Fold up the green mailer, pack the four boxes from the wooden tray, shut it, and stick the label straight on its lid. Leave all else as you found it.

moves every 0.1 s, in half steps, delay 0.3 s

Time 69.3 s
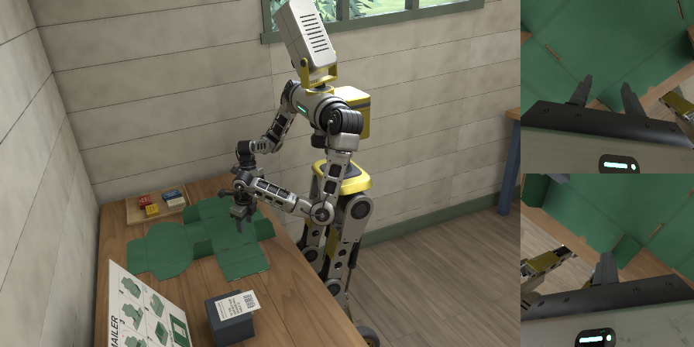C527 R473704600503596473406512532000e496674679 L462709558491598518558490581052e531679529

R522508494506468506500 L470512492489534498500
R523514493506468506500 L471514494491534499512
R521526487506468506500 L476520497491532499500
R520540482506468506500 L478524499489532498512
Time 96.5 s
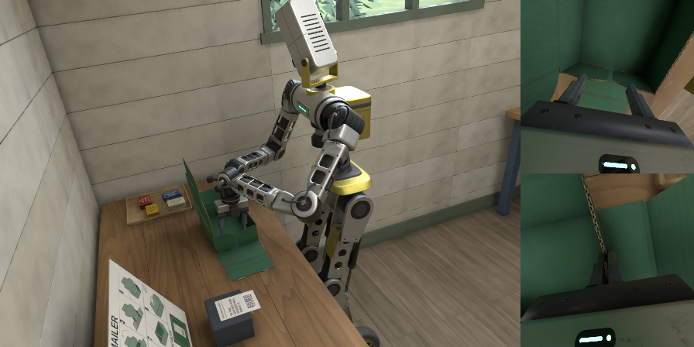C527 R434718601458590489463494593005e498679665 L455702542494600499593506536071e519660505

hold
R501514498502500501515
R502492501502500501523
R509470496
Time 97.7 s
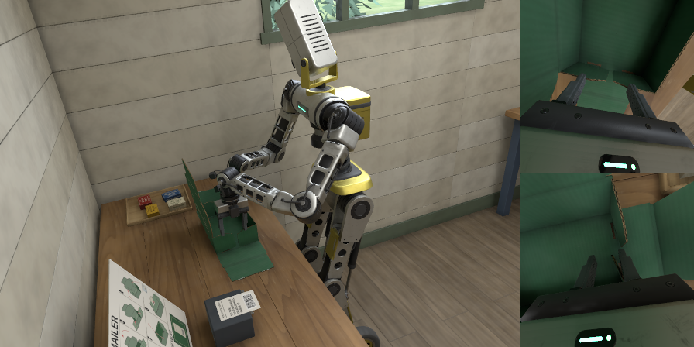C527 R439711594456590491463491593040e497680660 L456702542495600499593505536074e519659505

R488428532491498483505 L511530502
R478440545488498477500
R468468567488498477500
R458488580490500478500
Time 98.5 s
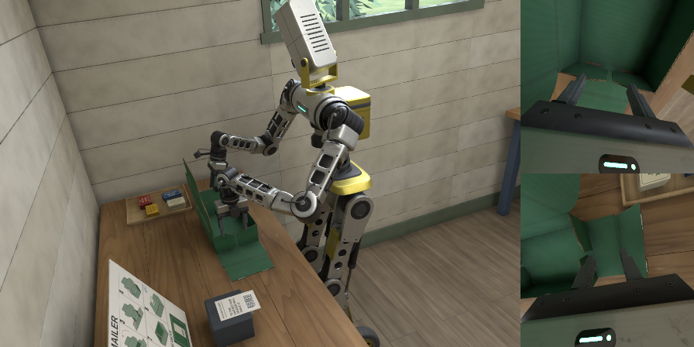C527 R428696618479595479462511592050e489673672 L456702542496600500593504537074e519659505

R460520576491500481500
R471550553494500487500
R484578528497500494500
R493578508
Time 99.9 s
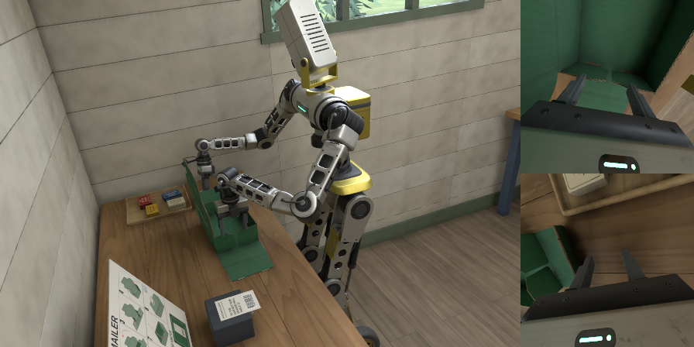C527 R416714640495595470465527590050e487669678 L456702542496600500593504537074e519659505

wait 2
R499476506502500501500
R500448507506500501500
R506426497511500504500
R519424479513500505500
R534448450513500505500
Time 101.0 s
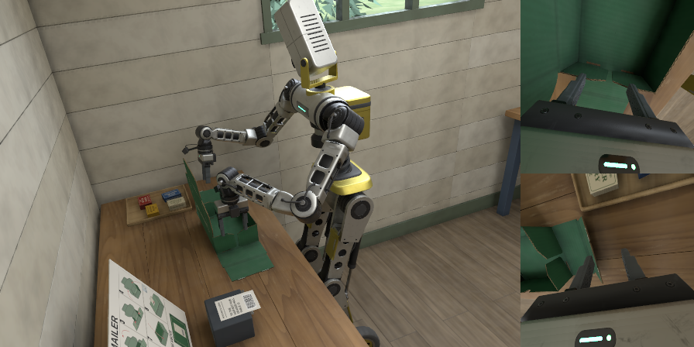C527 R422697634491598480464515592050e485669677 L456702542496600500593504537074e519659505

R549502413511500504500
R545520420510500503500
R539540430508500502500
R523550458506500501500
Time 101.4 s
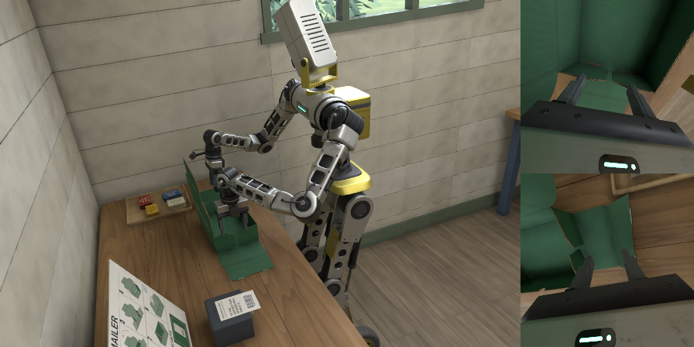C527 R433696614488599489463506593050e486672666 L456702542496600500593504537074e519659505

R508548486
R495532513
R487512530
R487502530
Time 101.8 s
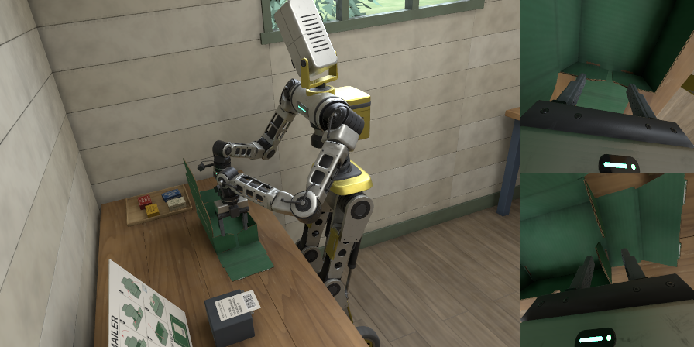C527 R440704602486599495463499593050e489675660 L456702542496600500593504537074e519659505

R491500520
hold
R498500499
R505496484
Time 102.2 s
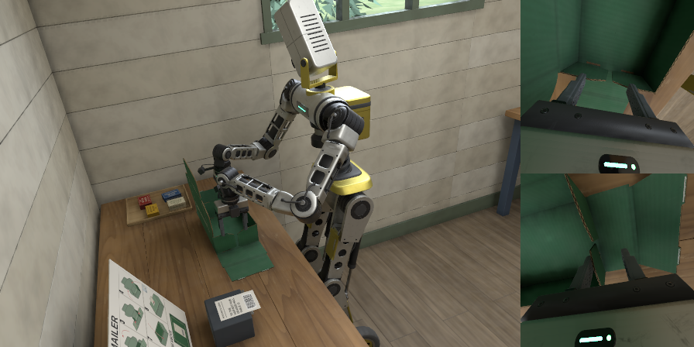C527 R438707608486599494463500593050e489675664 L456702542496600500593504537074e519659505

R509492473
R506494478
hold
hold
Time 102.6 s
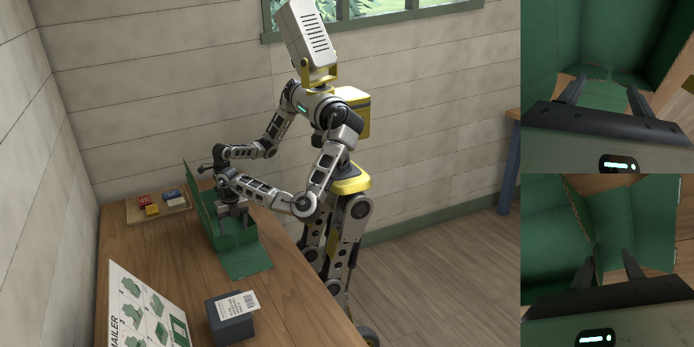C527 R439706606486599494463500593050e489675662 L456702542496600500593504537074e519659505

hold
R496478502495500497500
R490456508491500495500
R476454530487500495500
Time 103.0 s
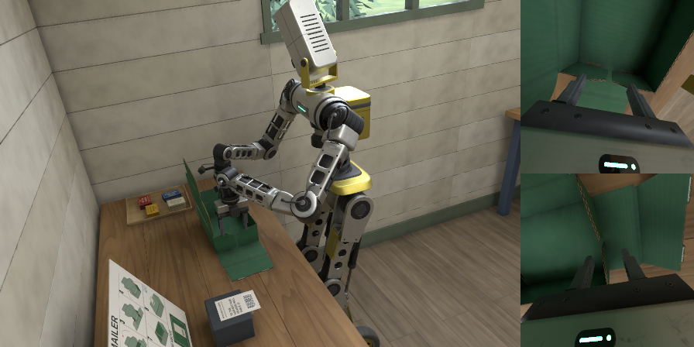C527 R439705604486599494463500593050e489675661 L456702542496600500593504537074e519659505

R461466554483500493500
R455484569483500493500
R452498574485500494500
R453506577485500494500
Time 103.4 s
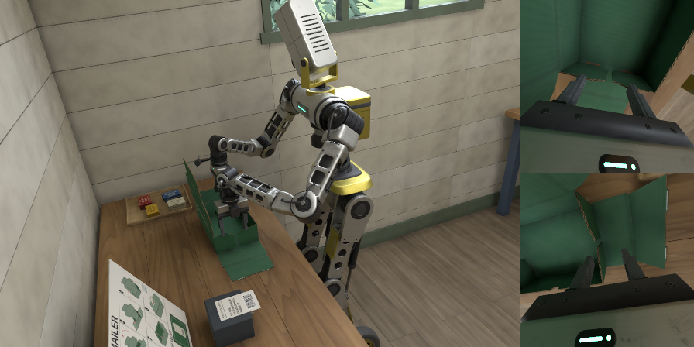C527 R435697611490598485464510593050e486673666 L456702542496600500593504537074e519659505

R453504577484500495503
R453506577486500496500
R452512574487500495500
R461536558489500496500
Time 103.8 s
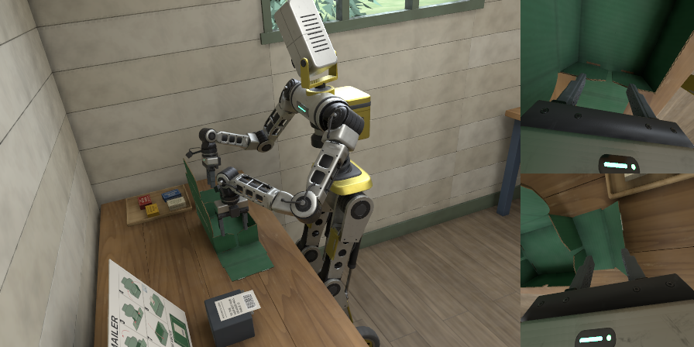C527 R424696628494596473464523590053e486670675 L456702542496600500593504537074e519659505

R473560538492500498500
R488572516497500498500
R498564496
R509540473
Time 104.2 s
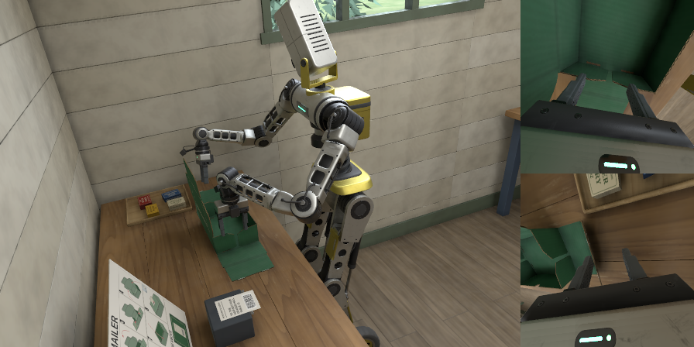C527 R416704640498594465465532588053e485667680 L456702542496600500593504537074e519659505

R516516456
R517502455
R514496460
R511490465
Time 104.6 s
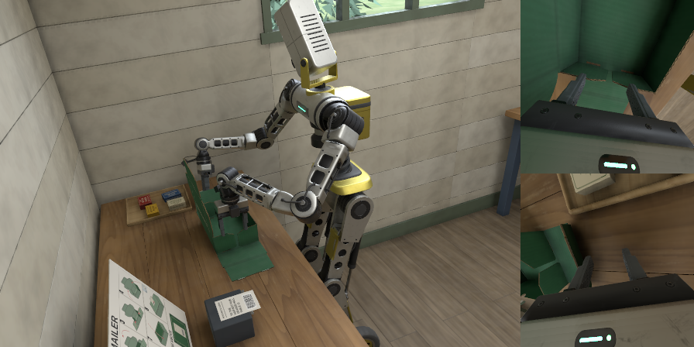C527 R418713636498593464465533588053e487670677 L456702542496600500593504537074e519659505

R511486465499502502500
R515470458491504504500
R518456450482504508500
R521454440473506507500
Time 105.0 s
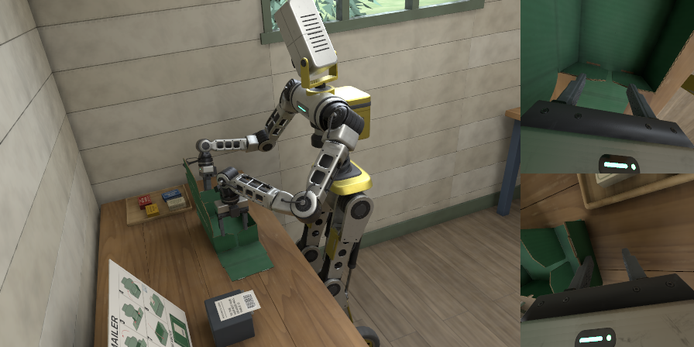C527 R421710629497593464465533588053e488672675 L456702542496600500593504536074e519659505

R524458435469508505500
R516476456480506502500
R506494482493502500500
hold
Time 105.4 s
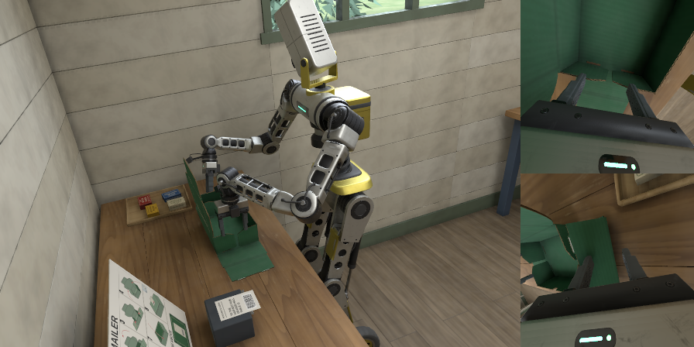C527 R425701616490585449467546583053e494676672 L456702542496600500593504536074e519659505

hold
hold
hold
hold
R498502499
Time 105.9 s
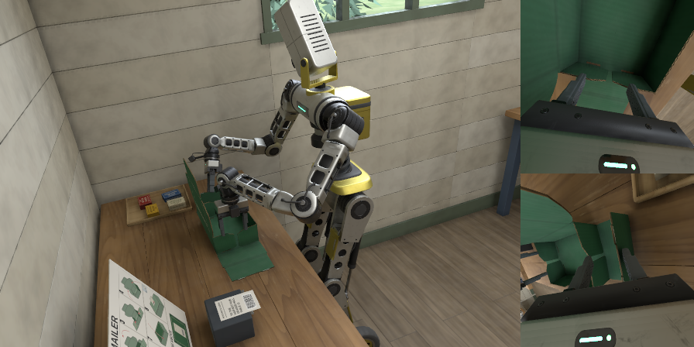C527 R426700614489583446468549581053e495676672 L456702542496600500593504536074e519659505

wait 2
R498508503511500504490
R499516509524500510481
R500520512530500513500
R500520512531500511491
R500518512531500511500
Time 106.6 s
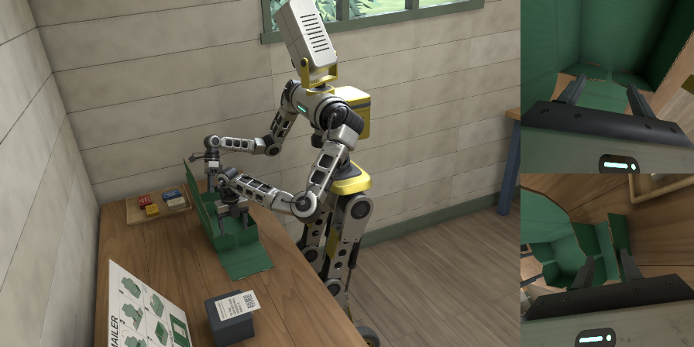C527 R426701616486587454466540585034e494676672 L456702542496600500593504536074e519659505

R499518513531500511491
R499518513531500511500
R498514511528500512500
R499508506517500507500
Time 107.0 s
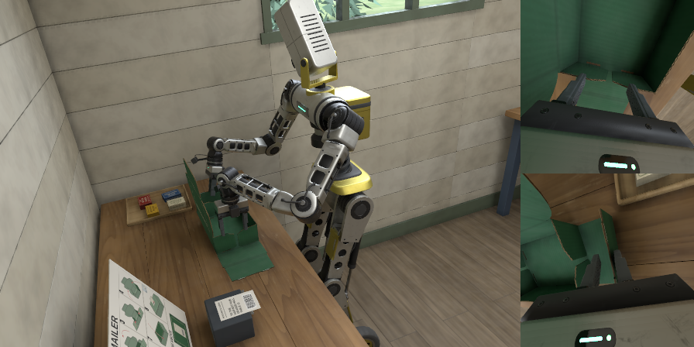C527 R426705619478594475464516592016e494675673 L456702542496600500593504536074e519659505

R499504502506500501500
hold
hold
R498502499500500500484
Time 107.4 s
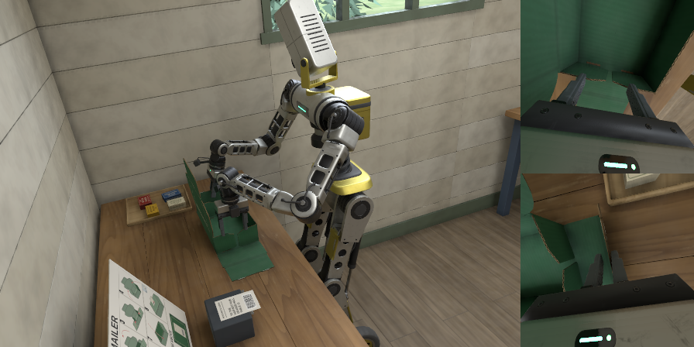C527 R426707620473595487463502593016e493675673 L456702542496600500593504536074e519659505

hold
hold
hold
R499500497
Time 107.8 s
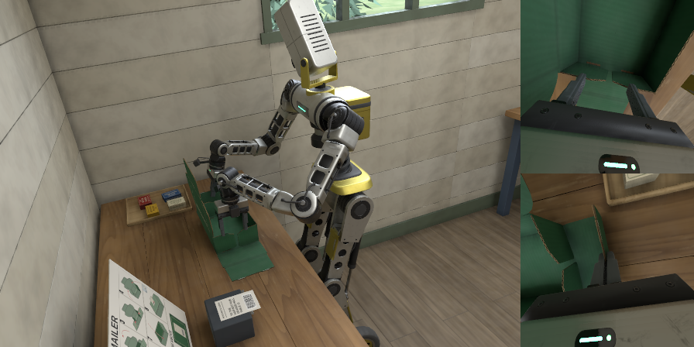C527 R426707620473595488463502593002e493675673 L456702542496600500593504536074e519659505

R501492494504500500500
R504480489508500502500
R507464481510500503500
R509452473510500503500
R513448461510500503500
R517450452508498502500
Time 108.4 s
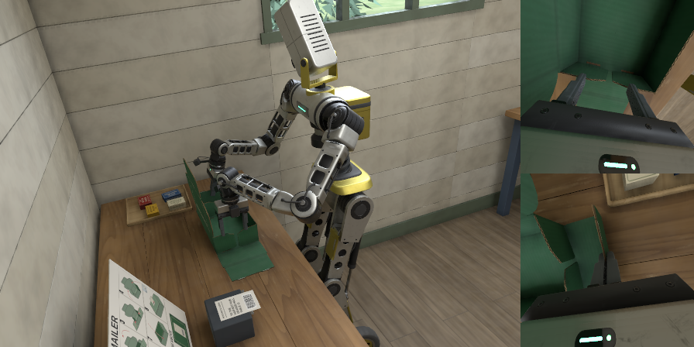C527 R427704619471595492464496593002e491674671 L456702542496600500593504536074e519659505

R521458445506498501500
R521466440504500500500
R523478437503500499500
R521490440500498500500
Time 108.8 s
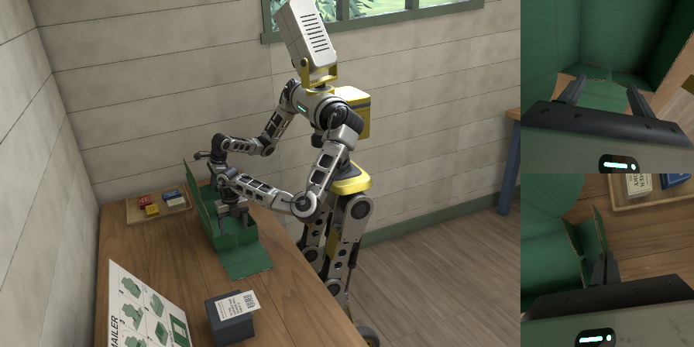C527 R429693612467594502464486592003e485672662 L456702542496600500593504536074e519659505

R513500461498498499500
R506506482497498498533
hold
hold
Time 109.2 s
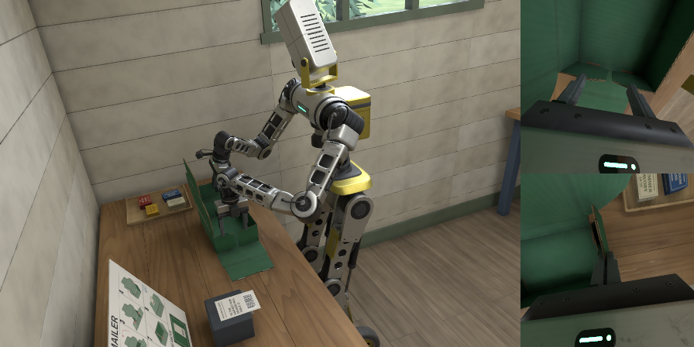C527 R434687601466594506464481591003e482671653 L456702542496600500593504536074e519659505

R498502499
R498498499498500499500
R502478501491500495500e478482522
R504456505482500492500e458464545
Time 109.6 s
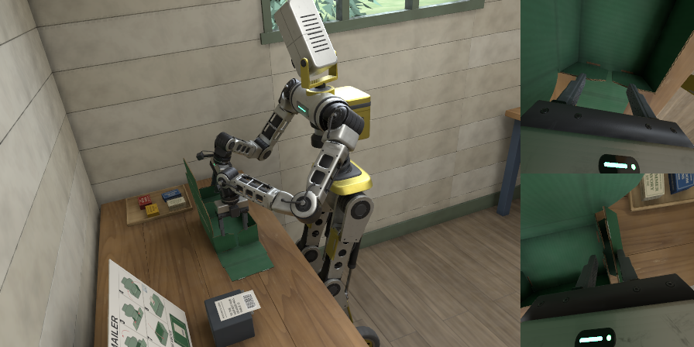C527 R434688600466594505463482591036e483671653 L456702542496600500593504536074e519660505

R500450521475500488503e460462560
R490454536471500483504e475468571
R478468554469500482500e488466592
R468486567469500482500e500462607
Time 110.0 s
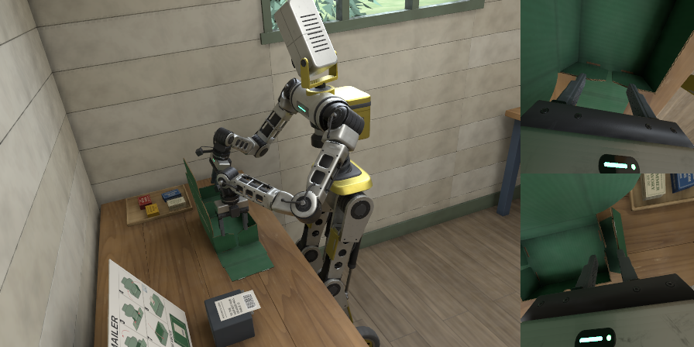C527 R435682601470595496463492592036e477666661 L456702542496600500593504536074e519660505

R469496561474500485500e506464592
R476496544480500491500e508472565
R487498522e506484534
Re501494510
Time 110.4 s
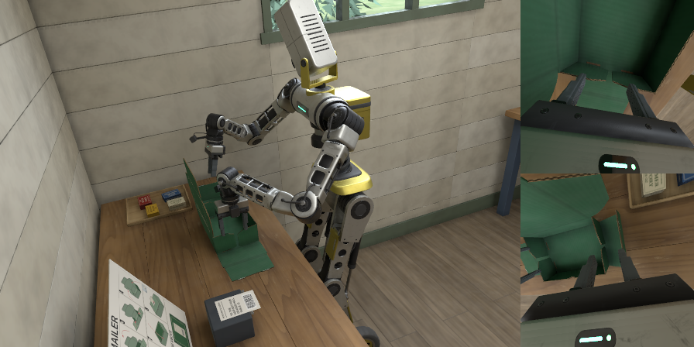C527 R430676614483595475464518591040e476658681 L456702542496600500593504536074e519659505

hold
hold
R487518514495500497500
R477536528490500494500
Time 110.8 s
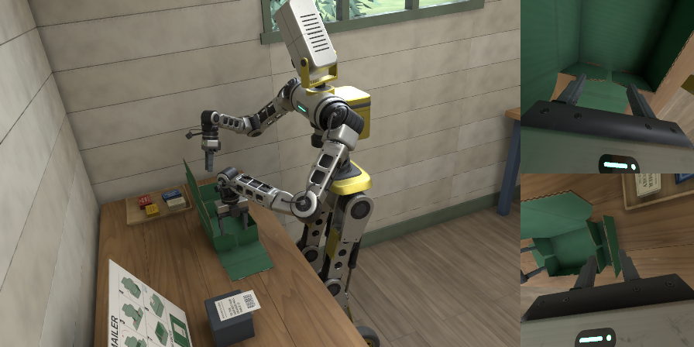C527 R428676618485594468464525590040e476656686 L456702542496600500593504536074e519659505

R469556537487500495500
R469570537487500495500
R481586521489500496500
R493592505492500498500
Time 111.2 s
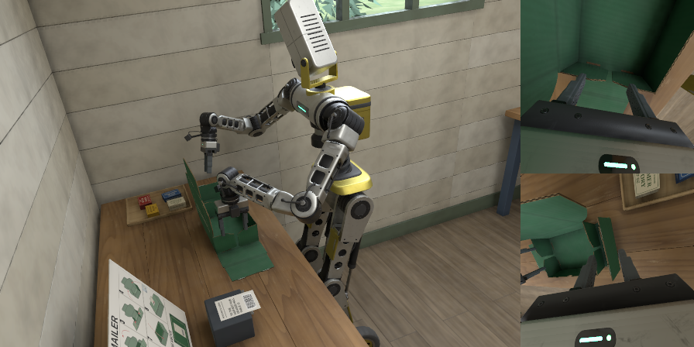C527 R425681622488592464465530589040e480658689 L456702542496600500593504536074e519659505

R500586496496500500500
R502570492497500498500
R507538481496502500500
R510508467495502501500
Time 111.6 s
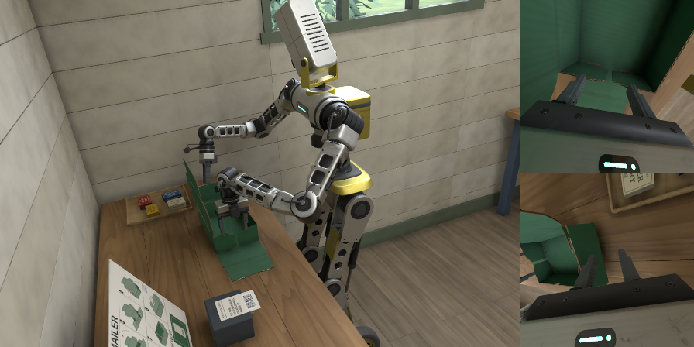C527 R422699626491590457466538586040e486662690 L456702542496600500593504536074e519659505

R515486455490502501500
R518476450485504503500
R520478447480506502500
R521486445481506501500
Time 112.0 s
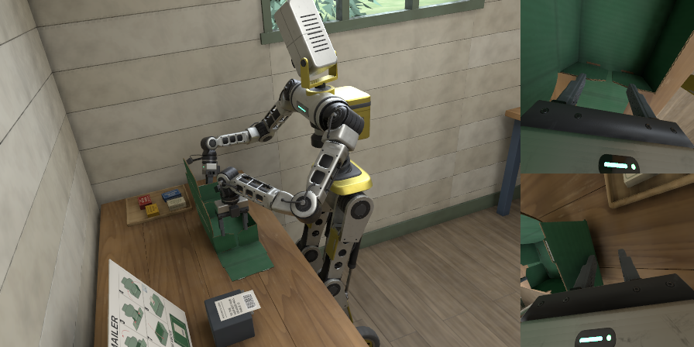C527 R424705621490588453466541585039e488665687 L456702542496600500593504536074e519659505

R520492447481504501500
R518494450483504502500
R511498469490504501500
hold
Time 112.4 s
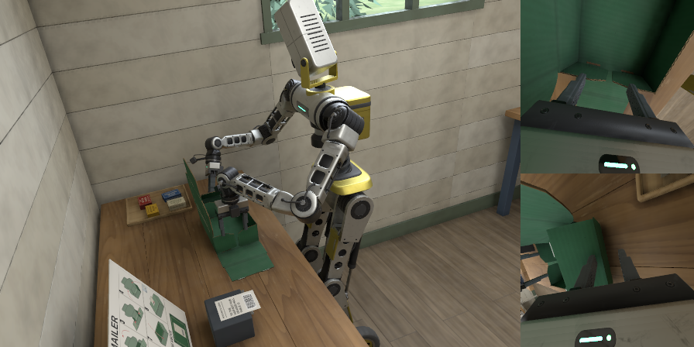C527 R428700610487580442469552579039e492669685 L456702542496600500593504536074e519659505

hold
hold
hold
R520500470497504505500
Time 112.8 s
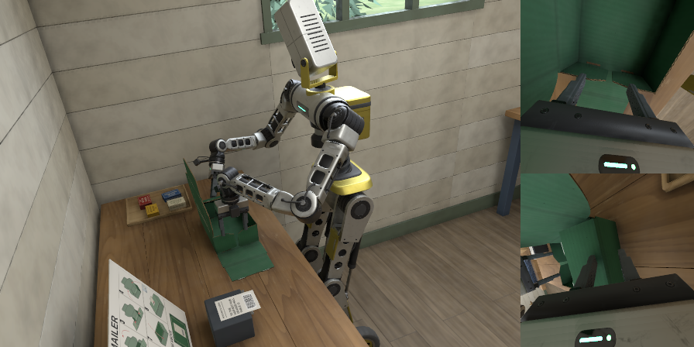C527 R430700604485576437470557576039e493671684 L456702542496600500593504536074e519659505

R537500445496508511509
R532510454509504512500
R511520481523502511503
R500524496530500513500
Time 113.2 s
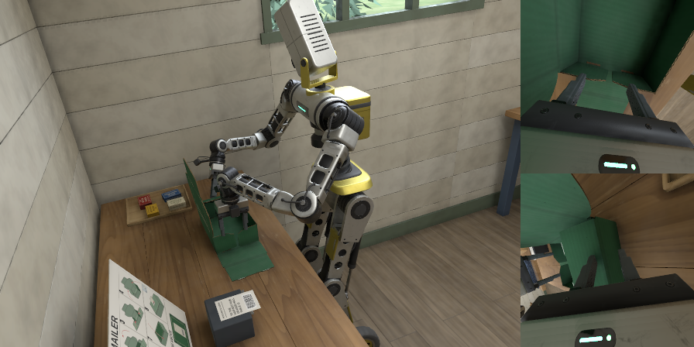C527 R433699600481575436470558576040e496673683 L456702542496600500593504536074e519659505

R498524499532500512496
R496524502535500511500
R495524504536500514489
R496522507534500513500
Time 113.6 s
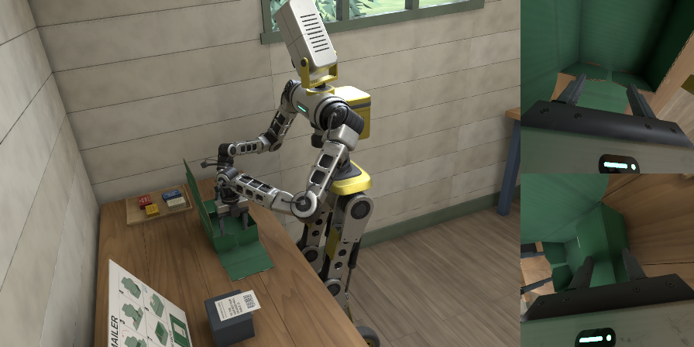C527 R436703596473582449466541585051e495674678 L456702542496600500593504536074e519659505

R497522505532500512490
R497524505531500511493
R498526503529500510500
R497530501521500508500
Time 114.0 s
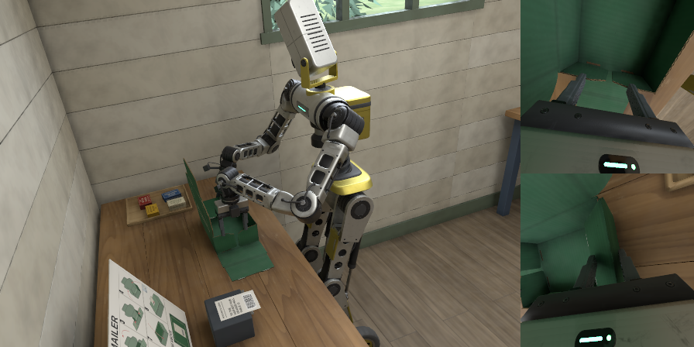C527 R435707597464589471464515592031e491674673 L456702542496600500593504536074e519659505

R497536505514500504500
R496536507509500501500
R498534508
R497522510504502500497
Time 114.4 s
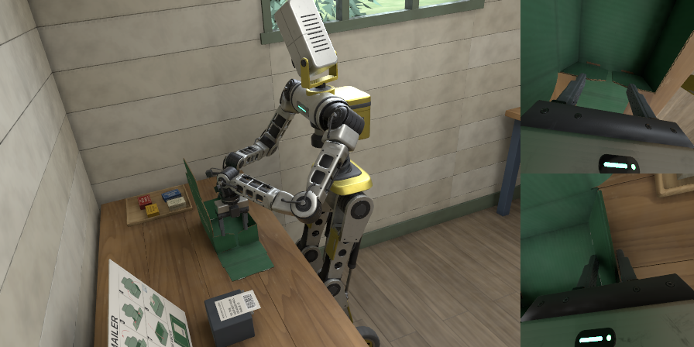C527 R435712598457590487463496593033e490675668 L456702542496600500593504537074e519659505

R494514515504502500492
R493512517504500500500
R492512518504500500490
R492512518503500502490
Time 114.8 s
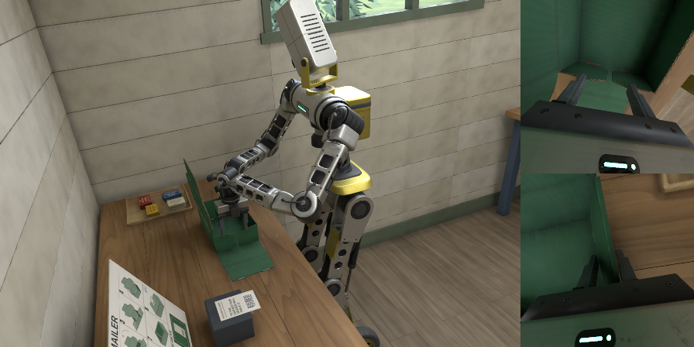C527 R435716598457590490463493593030e491675668 L456702542496600500593504537074e519659505

R494510515503500502490
R494510515503500502490
R494510510502500501491
R494510510503502502491
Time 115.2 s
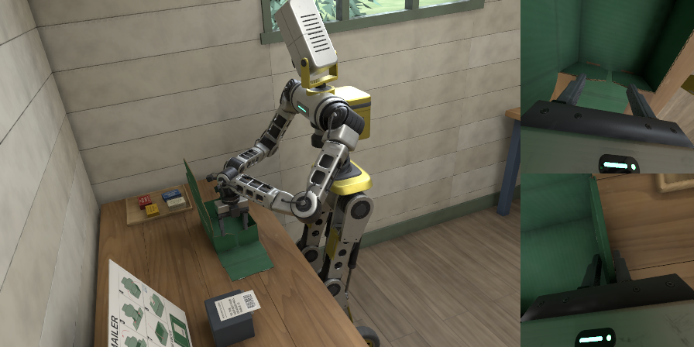C527 R435716599457590490463492593020e490675668 L456702542496600500593504537074e519659505

R495510509
hold
hold
hold
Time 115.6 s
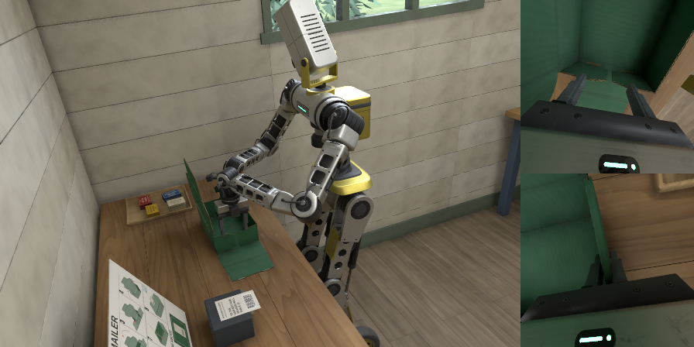C527 R434716600458590490463493593014e491675669 L456702542496600500593504537074e519659505

R496508507502500504490
R496512507502500504507
R496520507507502504507
R496528507507502504500
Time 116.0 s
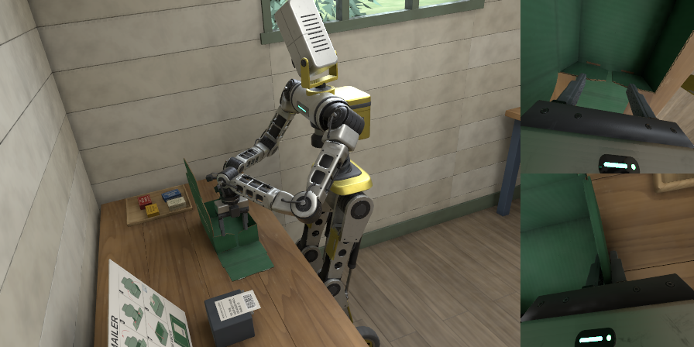C527 R434716600458590490463493593012e491675669 L456702542496600500593504537074e519659505

R497534505503502502507
R496540507
R496542507
R497540505503500502500
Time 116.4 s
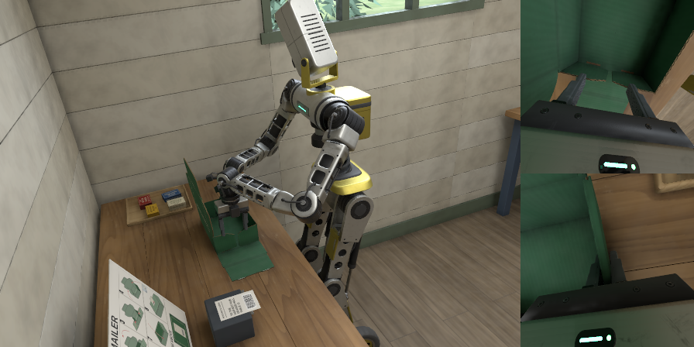C527 R434716600457590489463493593013e491675669 L456702542496600500593504537074e519659505

R497540505
hold
hold
R497540505503500502510
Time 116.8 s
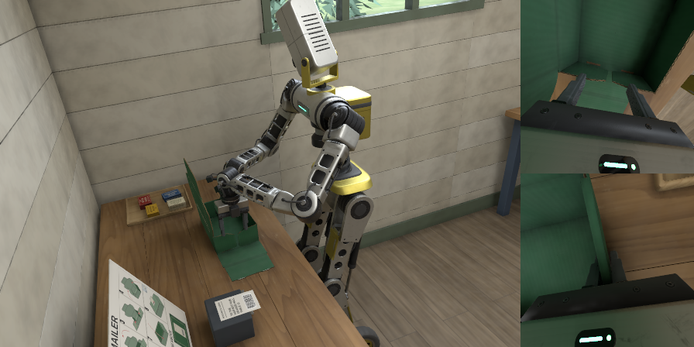C527 R434717600458590490463493593014e491675669 L456702542496600500593504537074e519659505

R497540505503500502505
R497540505
hold
hold
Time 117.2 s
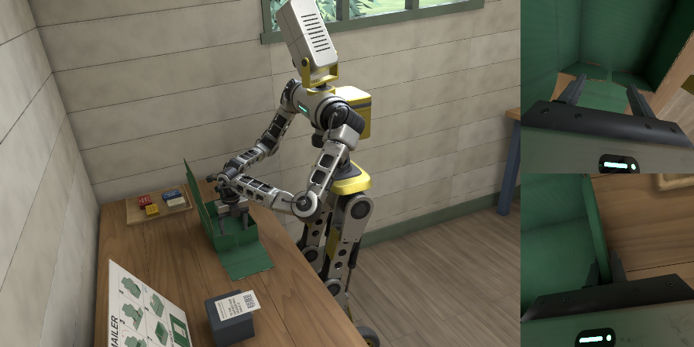C527 R434718600458590491463492593024e491675668 L456702542496600500593504537073e519659505

hold
R495534504500500504494 L508512498497492501503
R495532504 L511494493497482505497
R494530506 L511480485498474511500
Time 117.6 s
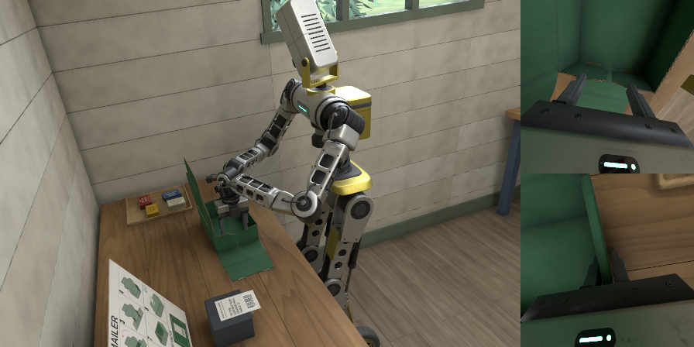C527 R434718600459591492463492593019e491675668 L456702542496600500593504537073e519659505

R494530506500502507497 L510472476499468509492
L513480470501464505500
L518494466502462504491
L518506462503462502500
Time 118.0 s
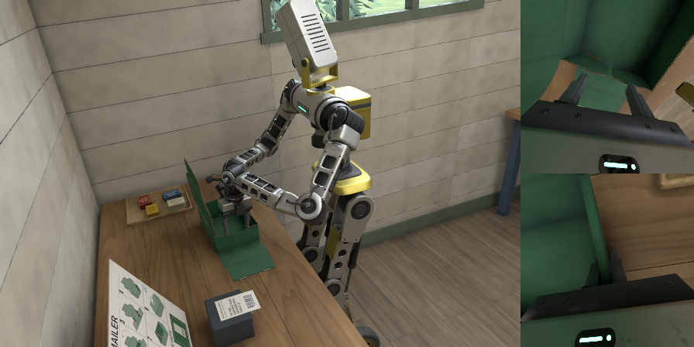C527 R435718600459591491462492592014e491675669 L460698539491600498584508553063e523660502

L516512461503462502492
L513516461503462502500
L509516461503464502492
L508518458503464502500
